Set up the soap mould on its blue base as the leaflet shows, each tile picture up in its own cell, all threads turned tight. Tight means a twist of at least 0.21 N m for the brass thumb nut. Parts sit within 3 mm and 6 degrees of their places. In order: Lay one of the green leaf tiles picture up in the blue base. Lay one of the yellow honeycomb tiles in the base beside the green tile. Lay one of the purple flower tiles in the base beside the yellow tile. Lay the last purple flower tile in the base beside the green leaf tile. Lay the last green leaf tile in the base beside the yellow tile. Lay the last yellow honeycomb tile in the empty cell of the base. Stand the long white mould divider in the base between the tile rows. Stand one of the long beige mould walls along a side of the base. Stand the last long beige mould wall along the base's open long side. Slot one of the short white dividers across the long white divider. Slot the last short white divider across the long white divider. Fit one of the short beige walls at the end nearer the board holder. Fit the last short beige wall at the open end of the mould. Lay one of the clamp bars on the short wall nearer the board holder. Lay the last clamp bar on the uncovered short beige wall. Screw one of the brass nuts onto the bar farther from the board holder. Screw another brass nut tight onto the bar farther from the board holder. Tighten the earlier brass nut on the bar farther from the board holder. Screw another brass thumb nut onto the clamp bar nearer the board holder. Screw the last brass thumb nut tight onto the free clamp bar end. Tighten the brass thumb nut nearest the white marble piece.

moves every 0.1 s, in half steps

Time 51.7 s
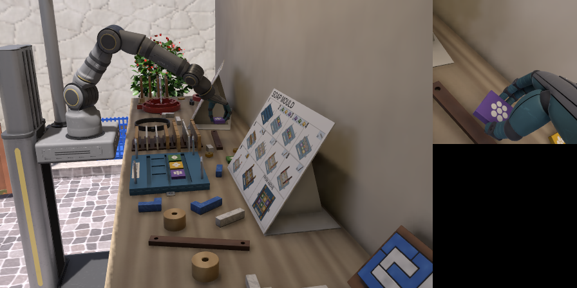C518 R500599622496598517596499527037t513514605i517564605m503564606e406521607

R417502389498504502500
R417504389498504500500
R417504389500504500500t500512498i500492499
R417504389500504500500m501496499
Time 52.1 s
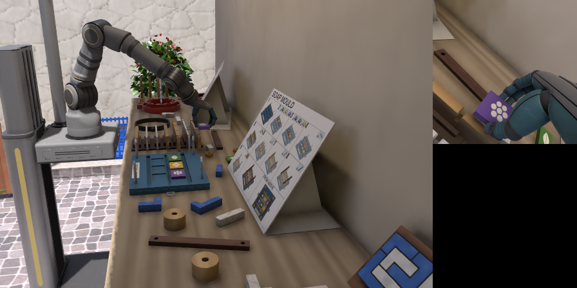C518 R485599603496599517597499525037t513514605i517564606m503564606e396516603

R417502391500504502500i500493499
R417502391500506502500
R419502391
R419504389500506502500
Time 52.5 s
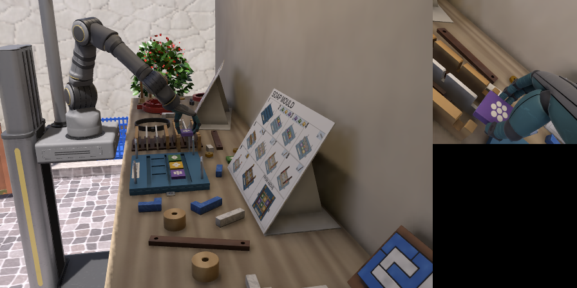C518 R471600583497598517598499522037t512514605i518564606m504564606e389515600

R419504389
R419502391498504500500
R423514398498504500500
R431534410
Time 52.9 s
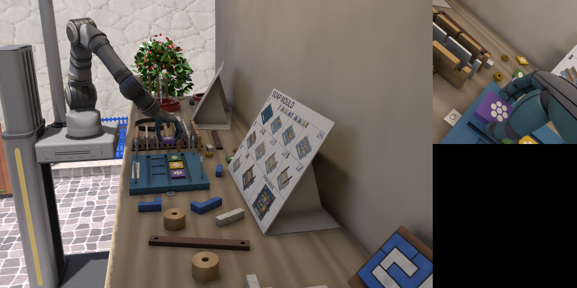C518 R457600564497599517598499519037t512514605i518564606m504564606e385515595

R449552433500504502500
R473556461
R490544484
R499526496
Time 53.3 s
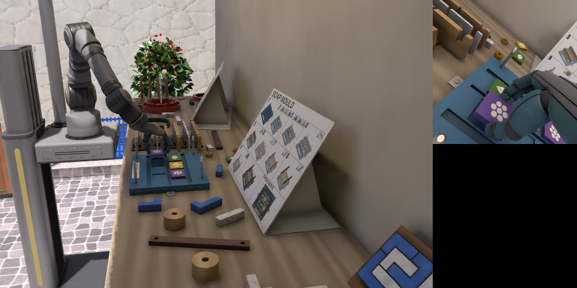C518 R450609555497598517598500518037t512514605i518564606m504564606e385519589

hold
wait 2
Rt501513498i500492499m499495499
hold
R503498503
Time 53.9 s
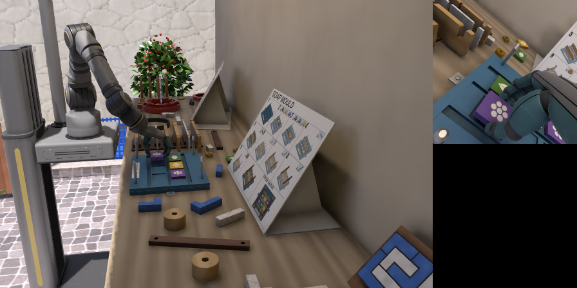C518 R450611555497598517598500517037t512514605i518564606m503564606e386519588

hold
R503500503
hold
Rt501512498
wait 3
R502500500502500498500
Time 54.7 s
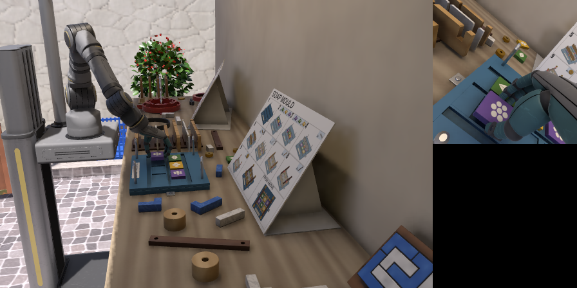C518 R450611555497598517598500517037t512514605i518564606m503564606e386519588

R502502498
R502504498503500497500
R502506498
R502508500
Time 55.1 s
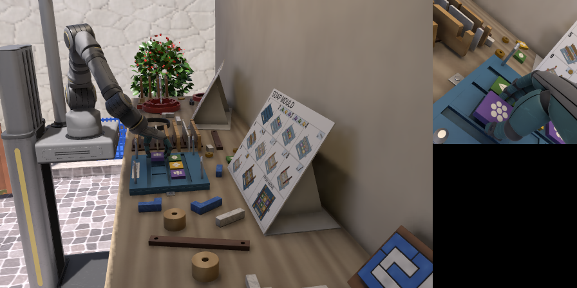C518 R451611555498598519598498518037t512514605i518564606m503564606e386520587

R502510500
R500512502
R500512502
R500510502
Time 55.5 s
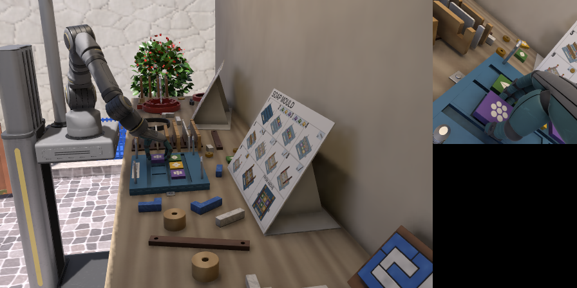C518 R451613555498598519598498518037t512514605i518564606m503564606e386521586

R502508500
R502508500
R502510500
R502500500
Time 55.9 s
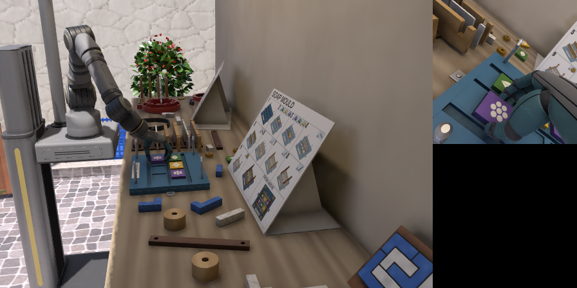C518 R451614555499598519598498517037t513513605i518563606m503563605e386521586

hold
hold
hold
hold
hold
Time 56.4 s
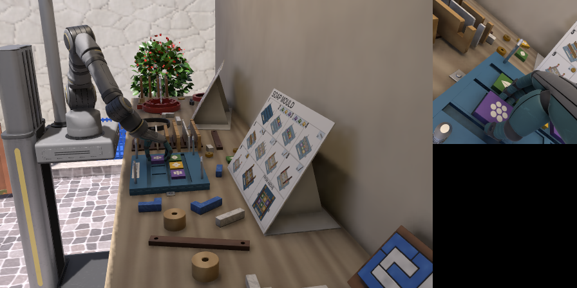C518 R451614555499598519598498518037t513513605i518563606m503563605e386521586

R500498500
R500494500
R500492500
R502494500502498502500
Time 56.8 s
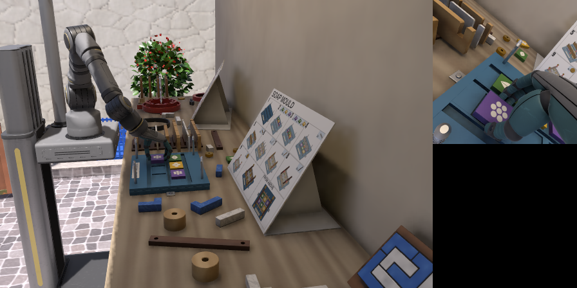C518 R451613555498598519598498518037t513513605i518563606m503563605e386520586

R502496502
R502498502505498503500
hold
R500500500503498503500
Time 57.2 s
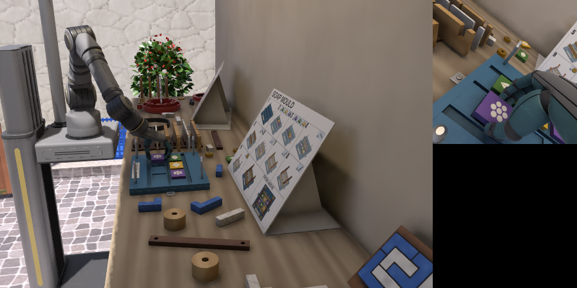C518 R451613555497598521598499519037t513513605i518563606m503563605e387521586

R500500500503498503500
R500502500
R502502502502500502500
R502506502
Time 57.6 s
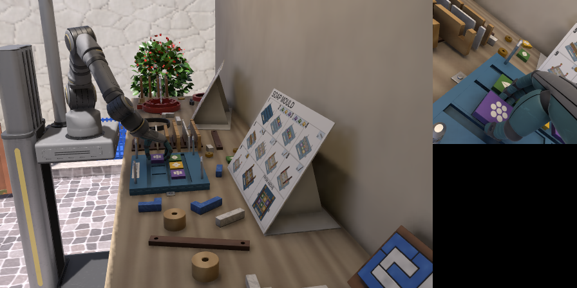C518 R451613555495597522598501519037t513513605i518563606m503563605e387521585

R502508502
R500510500
R500508500
R502500500
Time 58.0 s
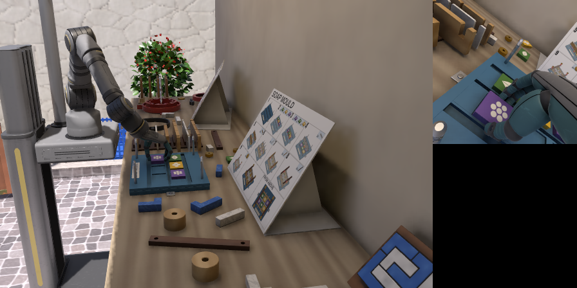C518 R451614555496597522598500519037t513513605i518563606m503563605e387522585

hold
hold
hold
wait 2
Rt500509499i499495499m501497499
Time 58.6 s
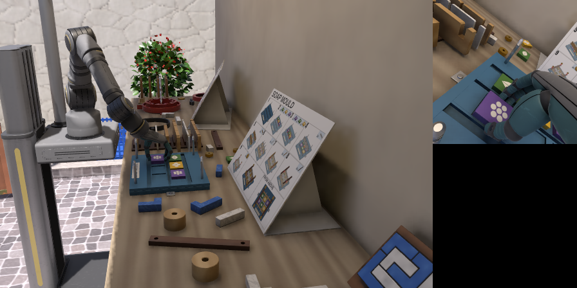C518 R451614555495597522598500519037t513513605i518563606m503563605e387522585

R500500502t500503500i500498500m500499500
Rt500499500i500501500m500501500
Rt500499500m500502500
Rt500499500i500502500m500502500
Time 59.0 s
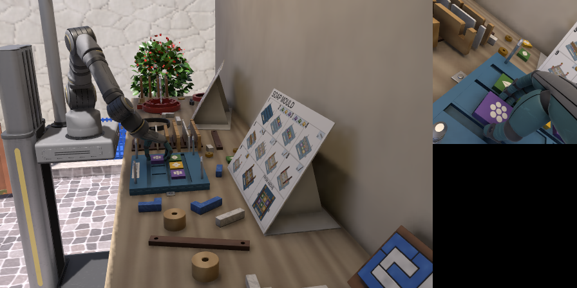C518 R451614555495597522598500519041t513511605i518564606m503564605e387522585

Rt500498500i500503500m500503500
R502500500t500497500i500503500m500504500
Rm500505500
R502496500t500499500m500505500
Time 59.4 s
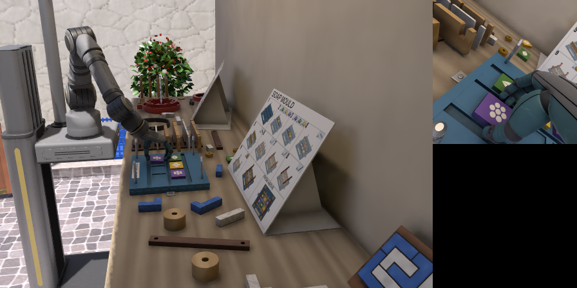C518 R450614555495597522598500519045t513509605i518567606m503565605e387522585

R502480502t500501500m499505501
R502456502m499505501
R505424503i500502500m500502501
R512400508i500501500m500499500
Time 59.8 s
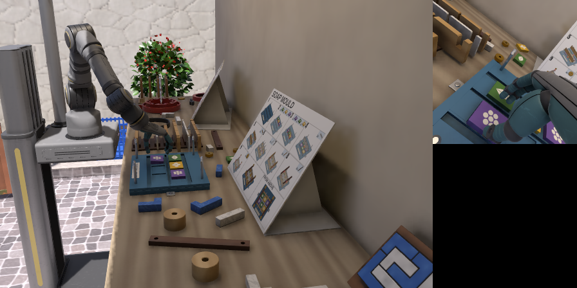C518 R451605555495597522598500519047t513509605i518568606m503570606e386520588

R538404526496500499500t500501500
R565424547494502499500
R592458566489502498500m501499500
R604482574489502498500
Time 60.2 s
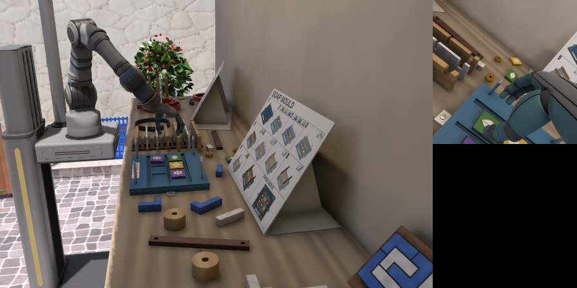C518 R462593564496598518598501518046t513510605i518568606m503569606e386516596

R609498577489502498500
R609504577489502498500
R609504577487502497500
R609504579487502497500
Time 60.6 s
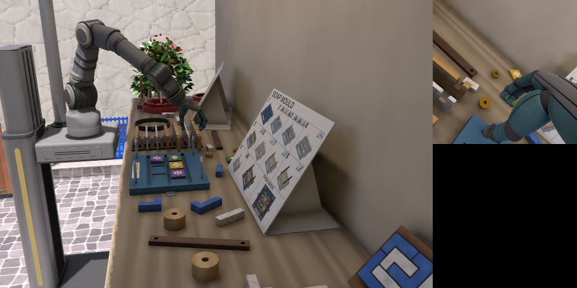C518 R481593577497599511599501517046t513510605i518568606m504568606e393517598

R609502579487502497500
R609502577487502497500
R606502573489502496500
R597502569489502496500
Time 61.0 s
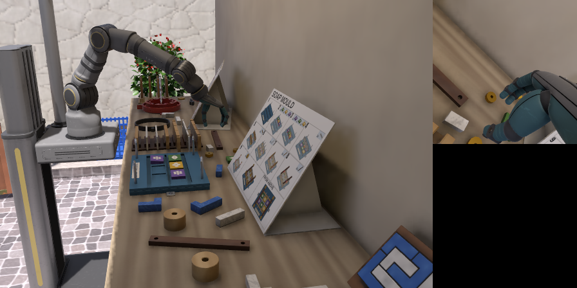C518 R499594590498600504599501516046t513510605i518568606m504568606e403520602

R578502557491502498500
R556502541493502497500
R531500522
hold
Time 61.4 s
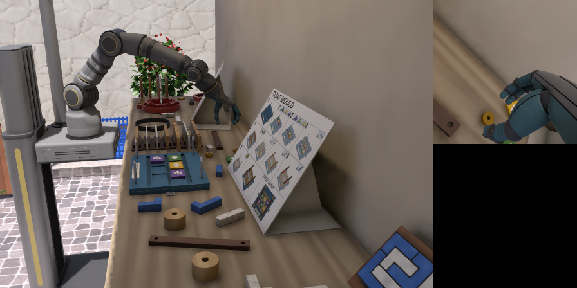C518 R509594597499600501599501515046t513510605i518568606m504568606e410524606

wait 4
R500500498
hold
R500500498
hold
hold
B500496500
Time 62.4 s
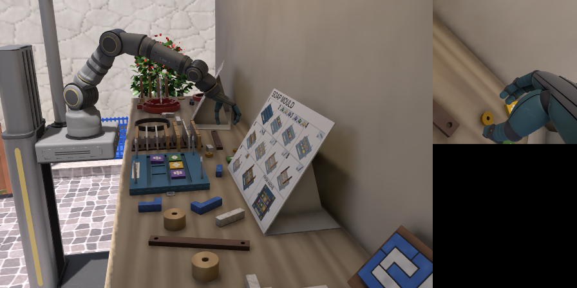C518 R509594597500600501599500515046t513510605i518568606m504568606e410525606

B500484501
B500467502
B501452504
B501445504
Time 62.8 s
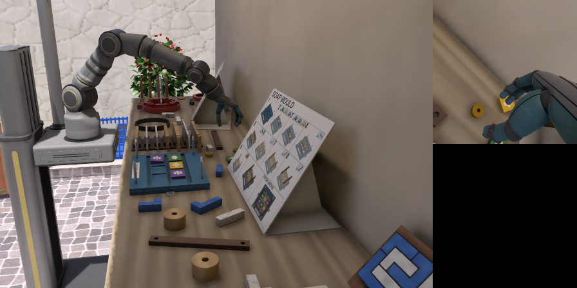C518 R511594587500600500599500515046t513510605i518568606m504568606e412525595

B501446504
B500454503
B500467503
B500484501
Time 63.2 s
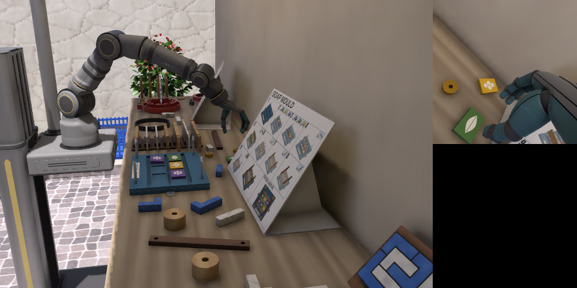C518 R514594569500600501599500516046t513510605i518568606m504568606e416525577

hold
hold
hold
hold
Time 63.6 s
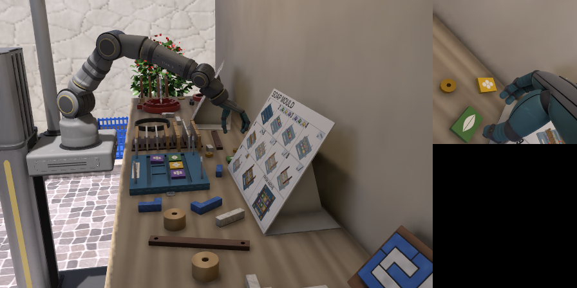C518 R514594569500600500599500516046t513510605i518568606m504568606e416525576

hold
hold
R500516500t500497500i500503500m500503500
R500536500t500492500i500508500m500509500
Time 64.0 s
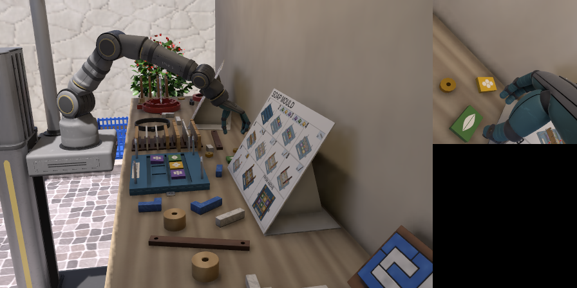C518 R514596569500600500599500517048t513509605i518570606m504570606e416525576

R502566502t500491500i500509500
R502584502
R502594502
R502592502500502498500
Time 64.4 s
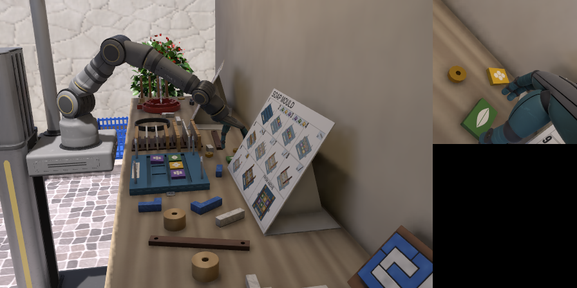C518 R515610569500600501599500516064t513501605i518578606m504577606e420528574

R500574500
R500554502
R500528500
hold
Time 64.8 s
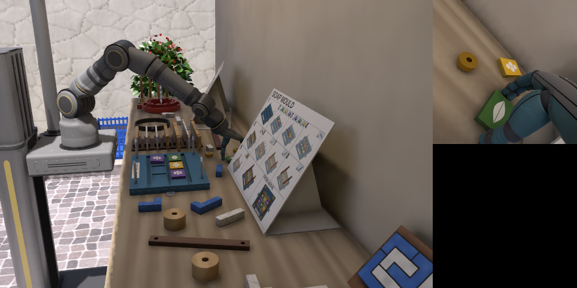C518 R515619569500600500599500516064t513501605i518578606m504577606e423532572

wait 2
Rt500502500m500498500
Rt500507500i500494500m500495500
Rt500509500i500490500
Rt500504500m500495500
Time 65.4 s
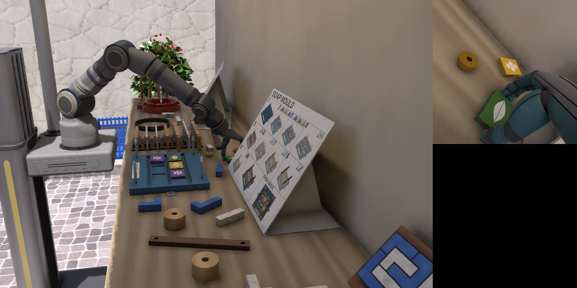C518 R515619569500600500599500516054t513506605i518573606m504573606e423532572

Rt500503500i500498500m500495500
Rt500503500i500501500m500499500
Rt501512499i500496499m500498499
Rt501520498i499490499m500495499
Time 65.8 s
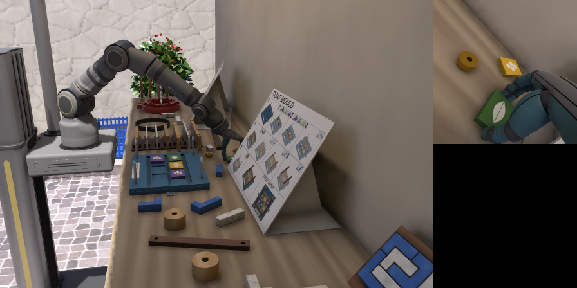C518 R515619569500600500599500516051t513508605i518571606m504572606e423532572

R500496500t501519498i499488499m500493499
R500478500t501521496i499485498m500490498
R500452500
R495416497498496500500
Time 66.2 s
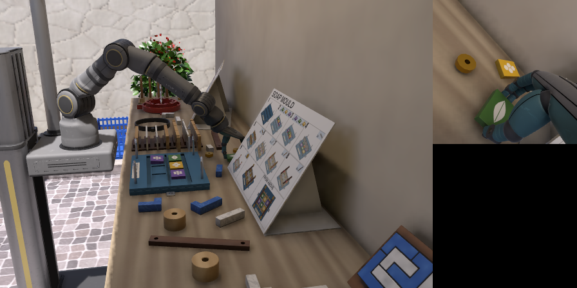C518 R515616569500600500599500516049t513509604i517570605m504571605e422531573

R486394493498490500500t501520497i500487499
R470390486500478500500t500519498i500488499m500492499
R455408479500466502500t500516498i500490499m500493499
R443442472500458502500t500515498i500491499m500494499
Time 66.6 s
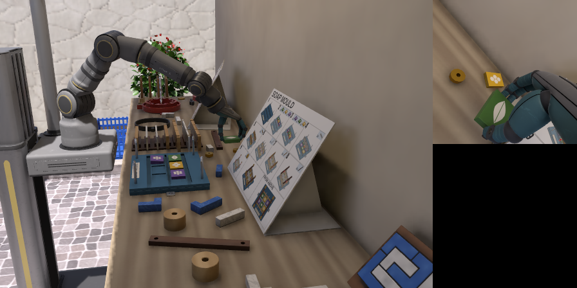C518 R511598567500600500597500526049t513508604i517570605m503570605e414524572

R438474470500454502500t500514499i500492500
R436498469500452500500t500513499i500493500m500495500
R436510469500452500500
R436512469500452500500t501517498i500491499m500494499
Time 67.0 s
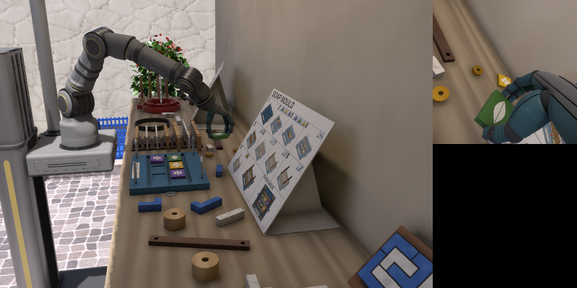C518 R500596562500600499585500552049t512508604i518570605m503571606e408522566

R436514469500452502500t501519498i500489499m500492499
R438514468500452502500
R438514470500452502500
R438512470500454500500t501518498m500493499
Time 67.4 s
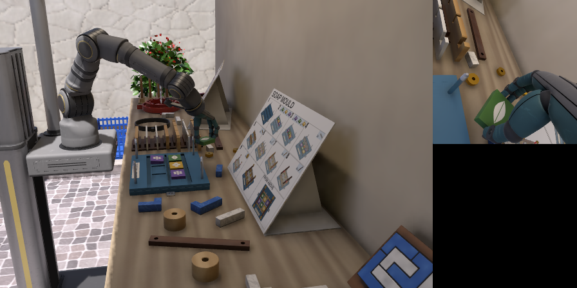C518 R489598556500600499567500574049t512509605i518570605m503570606e405523561

R436512471500454500500
R436512469500454502500
R436514469500452502500
R438512468500452502500
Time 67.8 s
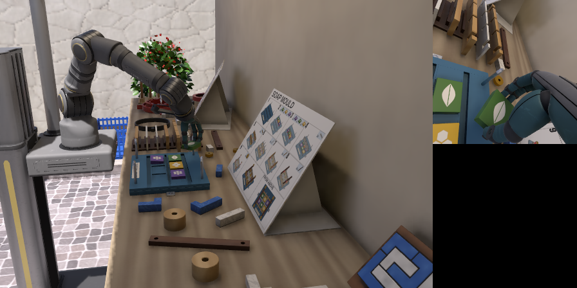C518 R478600551501600499544500590049t512509605i518570605m503570606e403525557

R436512471500452500500
R436512471500454502500t501517498i500490499
R436512471500454502500
R438514470500454502500
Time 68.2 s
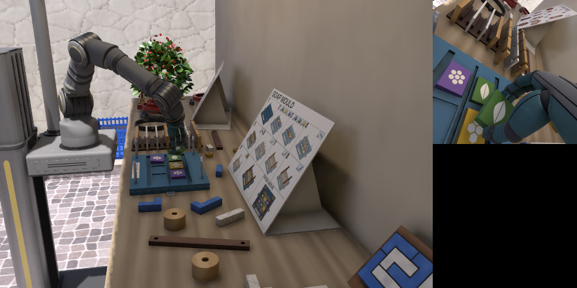C518 R467602545501600500517500599049t512508605i518570605m503570606e401526553

R438514470500452500500
R441514472500454500500
R445516475498460500500
R461528482498472502500
